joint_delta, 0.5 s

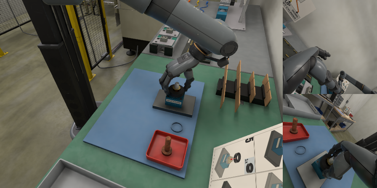R joints 72 57 -103 53 -70 96 -4, 512 -373 948, 0 0 -100, -99 -17 0, 49, tips 16 13 124, 26 79 124, 6 78 124, -14 42 57. L joints -29 64 -11 120 5 37 137, 424 214 1154, 4 -99 16, -100 -4 0, 96, tips 17 13 122, 29 -106 123, 6 -107 125, -18 -107 121. Torso joints 780. Base. Camera 445 -858 1379, -9 72 -69, 99 10 -3

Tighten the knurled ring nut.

R404574567473764413885485t504532493i499484497m500485496r500499501 L498500502502500500500500 T499 B500500500
